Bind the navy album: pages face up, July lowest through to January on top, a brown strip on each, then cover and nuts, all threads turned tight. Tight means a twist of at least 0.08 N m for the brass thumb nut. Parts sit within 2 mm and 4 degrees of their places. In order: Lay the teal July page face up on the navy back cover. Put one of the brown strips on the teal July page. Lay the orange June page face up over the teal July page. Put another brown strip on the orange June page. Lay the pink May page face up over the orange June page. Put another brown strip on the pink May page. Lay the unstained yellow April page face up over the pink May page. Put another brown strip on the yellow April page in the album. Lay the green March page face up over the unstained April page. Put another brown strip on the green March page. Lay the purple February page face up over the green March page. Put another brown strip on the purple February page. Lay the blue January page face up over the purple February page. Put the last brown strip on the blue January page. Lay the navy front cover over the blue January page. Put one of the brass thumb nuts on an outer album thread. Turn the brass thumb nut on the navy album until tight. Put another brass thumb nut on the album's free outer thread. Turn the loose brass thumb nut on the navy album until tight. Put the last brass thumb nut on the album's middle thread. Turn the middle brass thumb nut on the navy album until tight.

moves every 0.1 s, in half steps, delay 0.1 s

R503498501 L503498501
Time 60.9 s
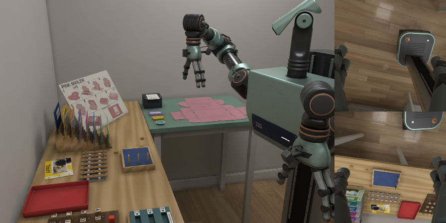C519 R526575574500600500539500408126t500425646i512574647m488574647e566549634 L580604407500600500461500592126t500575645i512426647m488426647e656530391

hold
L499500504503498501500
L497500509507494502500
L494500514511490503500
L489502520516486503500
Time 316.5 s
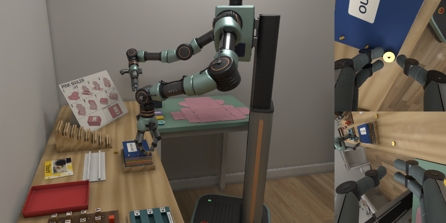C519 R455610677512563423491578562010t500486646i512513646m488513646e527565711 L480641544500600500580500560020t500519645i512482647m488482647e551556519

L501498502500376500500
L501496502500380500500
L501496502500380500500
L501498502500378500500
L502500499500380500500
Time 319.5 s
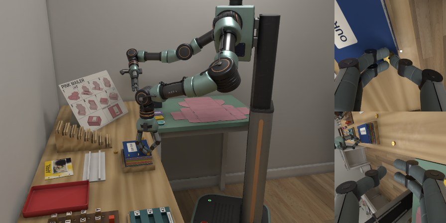C519 R455610677512563423491578562010t500486646i512513646m488513646e527565711 L480642544500600500598500480000t500508642i512490646m488491646e551557520

L504502499500542500500
L504502499500540500500
L503502497501540502500
L503502497501542502500
L503502497500542500500
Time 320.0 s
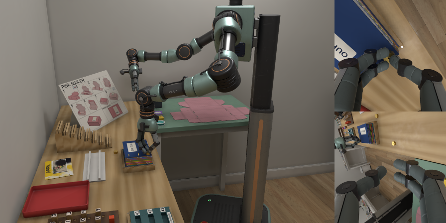C519 R456610677512563423491578562010t500486646i512513646m488513646e527565711 L480642544500600500584500446000t500507642i512490646m488491646e551557520

L503502497500542500500
L503502497500540500500
L502498499500498500500
hold
hold
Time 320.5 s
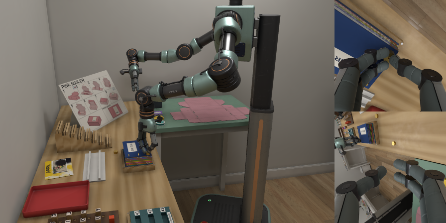C519 R455610677512563423491578562010t500486646i512513646m488513646e527565711 L479642543500600500572500430000t500507643i512491646m488491646e551557519

hold
hold
L502498499500510500500
L502498499500520500500
L502498499501518502500
hold
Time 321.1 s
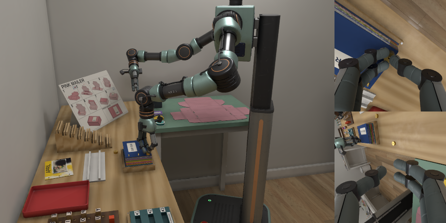C519 R455610677512563423491578562010t500486646i512513646m488513646e527565711 L479642543501600500566500425000t500507643i512490646m488491646e551557520

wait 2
Lt500493496i500508496m500508496
Lt500503500i500499499m500499499
Lt500510503i500493501m500492501
Lt500512503i500492501m500491501
Lt500513504i500491502m500491502
L504500501t500510503i500496501m500496501
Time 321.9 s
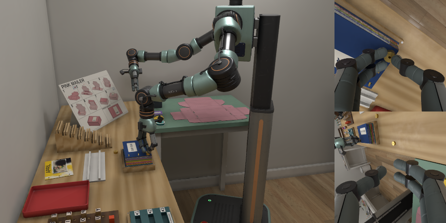C519 R455610677512563423491578562010t500486646i512513646m488513646e527565711 L479641543500600500565500424010t500513644i512486646m488486646e551556519

Lt500502500
hold
Lt500497499i500501500
hold
hold
L500476508500494500500t500504500i500496500m500496500
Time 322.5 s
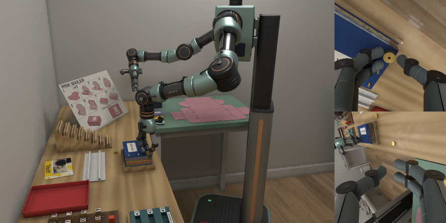C519 R455610677512563423491578562010t500486646i512513646m488513646e527565711 L479642543500600501565501424020t500519645i512482647m488482647e551556519

L499458523500488500500
L495458558498472501500
L492472588500454500500
L488490609500444500500
L484506612499442498500
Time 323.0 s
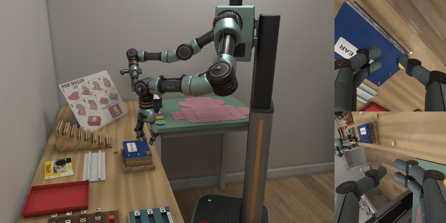C519 R455610677512563423491578562010t500486646i512513646m488513646e527565711 L478635556500600500582500442027t500523645i512479647m488479647e550561522

L484516618500438500500
L485520620500434500500
L485524622500432500500
L485526622500434500500
L485528620498436501500
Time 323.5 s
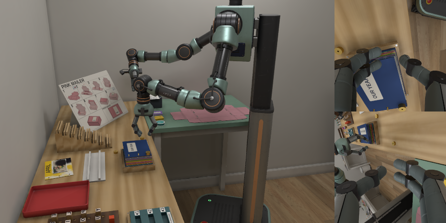C519 R455610677512563423491578562010t500486646i512513646m488513646e527565711 L473639583500600501599500490027t500523645i512478647m488478647e548592557

L485530622498436501500
L487532613500440500500
L489534600500448500500
L490532576500460500500
L495526550501474502500
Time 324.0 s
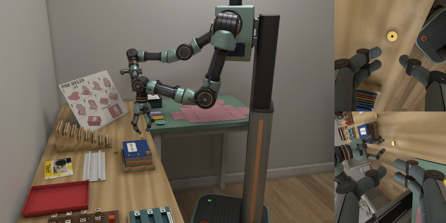C519 R455610677512563423491578562010t500486646i512513646m488513646e527565711 L469649615501600500589499546027t500523645i512478647m488478647e545599593

L499516525501486502500
hold
hold
hold
L500498500
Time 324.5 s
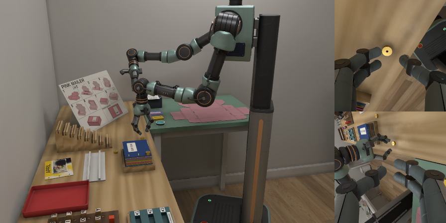C519 R456610677512563423491578562010t500486646i512513646m488513646e527565711 L468652620500600500584500554027t500523645i512478647m488478647e545598599

hold
L499506498
L499524496
L499536496
L499536498
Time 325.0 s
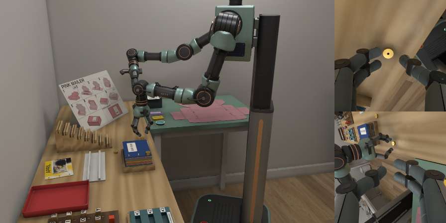C519 R455610677512563423491578562010t500486646i512513646m488513646e527565711 L468654620500600500584500554027t500523645i512478647m488478647e545598599

L502526499
L502512499
hold
Li500499500m500499500
hold
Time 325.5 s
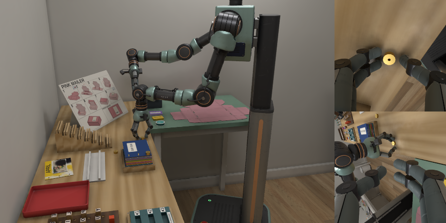C519 R456610677512563423491578562010t500486646i512513646m488513646e527565711 L467660620500600500584500554027t500523645i512479647m488479647e544598599

Lt500495500i500505500m500505500
hold
hold
Lt500495500i500505500m500505500
Lt500495500i500505500m500505500
Lt500495500i500505500m500505500
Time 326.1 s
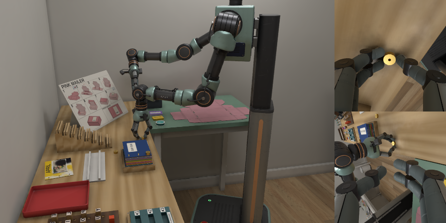C519 R455610677512563423491578562010t500486646i512513646m488513646e527565711 L467660619500600500584500554016t500517645i512484647m488484647e544598599

Lt500499500i500505500m500502500
Lt500499499i500501499
Lt500495498i500503498m500504498
Lt500492497i500505498m500506498
L503492497500498500500t500490497i500506498m500507498
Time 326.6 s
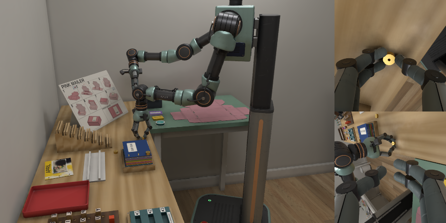C519 R455610677512563423491578562010t500486646i512513646m488513646e527565711 L467660619500600500584500554012t500515645i512487646m488485646e544598599

L503470489500494500500
L499450469500484500500t500493498i500504499m500506498
L496440434500464500500t500495498m500506498
L493440404500448500500
L490440386500438500500
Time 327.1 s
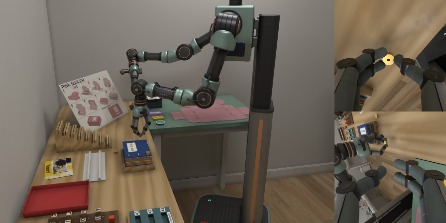C519 R455610677512563423491578562010t500486646i512513646m488513646e527565711 L467652613500600500577500564011t500514645i512487647m488485647e544599593

L489444384500438500500
L489448378500434500500
L491456377499432498500
L491466377500432500500
L490478373500430500500
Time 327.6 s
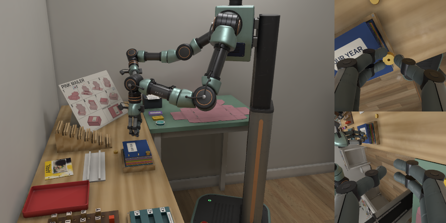C519 R455610677512563423491578562010t500486646i512513646m488513646e527565711 L464638582500600500529500596011t500514645i512487647m488485647e540592561

L489490371500430500500
L487496372500430500500
L490500382500434500500
L493506397500442500500
L497518436500464500500
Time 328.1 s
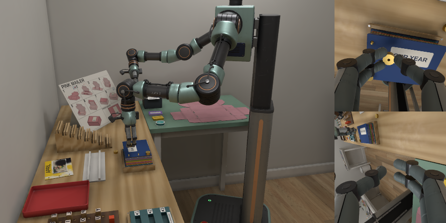C519 R455610676512563423491578562010t500486646i512513646m488513646e527565711 L460636546500600500463500593011t500514645i512487647m488485647e539574535

L499524469498482501500
L502516493
hold
hold
hold
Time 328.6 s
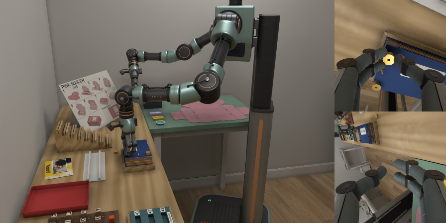C519 R455610677512563423491578562010t500486646i512513646m488513646e527565711 L459640540500600500452500588011t500514645i512487647m488485647e539572534

L502498499
L500502500
L501504502
L503504503
L503504501
L503506501
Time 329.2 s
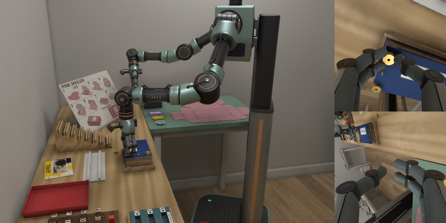C519 R455610677512563423491578562010t500486646i512513646m488513646e527565711 L459641540500600500452500588011t500514645i512487647m488485647e538573535

L503504501
L503496501
Lt500493497
Lm500506498
hold
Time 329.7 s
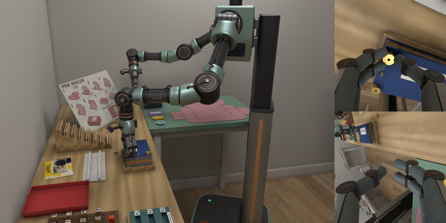C519 R455610677512563423491578562010t500486646i512513646m488513646e527565711 L459642540500600500452500588011t500514645i512487647m488486647e538574535

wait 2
L502498499501502502500
L502498499501518502500t500490496i500507497m500509497
L504498501501542502500t500489495i500508497m500509496
L504500501500574500500t500487495i500509497m500511496
L504500501500602500500i500508497
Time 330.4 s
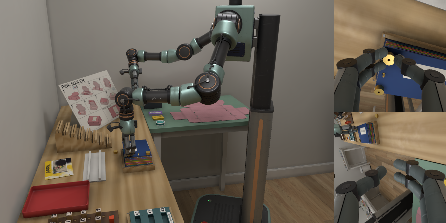C519 R455610677512563423491578562010t500486646i512513646m488513646e527565711 L459642540499600500465500594010t500514645i512488646m488486646e539573535

L504498501500616500500t500487494
L504498501501620502500
L506498500501622502500
L506498498501622502500
L504498499498620501500
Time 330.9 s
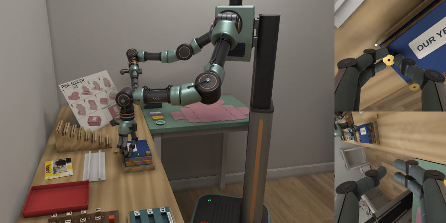C519 R455610677512563423491578562010t500486646i512513646m488513646e527565711 L460642540500600501550499586009t500514645i512489646m488487646e539573534

L504498499498618501500
L504498499498620501500
L503498497501620502500
L503498497501620502500
L501498497500618500500
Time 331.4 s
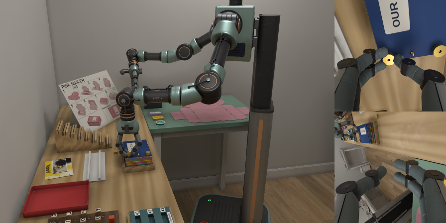C519 R455610677512563423491578562010t500486646i512513646m488513646e527565711 L460642540500600500600500497009t500514645i512489646m488487646e539573534

L501498497498620501500
L501498497499618503500
L499498498501620502500
L499498498500618500500
L500498500498620501500
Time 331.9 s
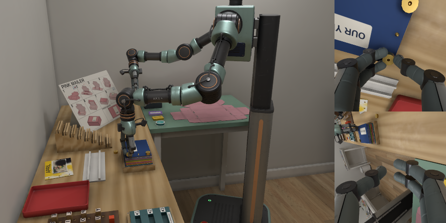C519 R455610677512563423491578562010t500486646i512513646m488513646e527565711 L460642539500600501536501407009t500513645i512488646m488487646e539573534

L500498500499620503500
L500498500501620502500
L501498502501620502500
L501498502499620503500
L501498502499618503500
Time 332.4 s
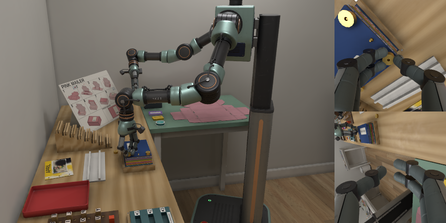C519 R455610677512563423491578562010t500486646i512513646m488513646e527565711 L460642539500600501444501417009t500513645i512488646m488486646e539573534

L501498502498614501500
L501498502498582501500
L503498501500540500500
hold
hold
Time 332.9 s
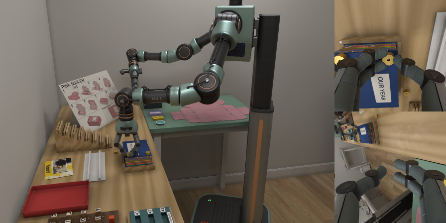C519 R455610677512563423491578562010t500486646i512513646m488513646e527565711 L459642539500600501400500492009t500513645i512488646m488486646e538573535

L503496501500476500500t500490496i500507497m500509496
L503496501498450501500t500496499i500503499m500503499
L503492501498420501500t500501500i500499500m500499500
L504490501500398500500t500502500i500498500m500498500
L504488501500386500500t500503500i500497500m500497500
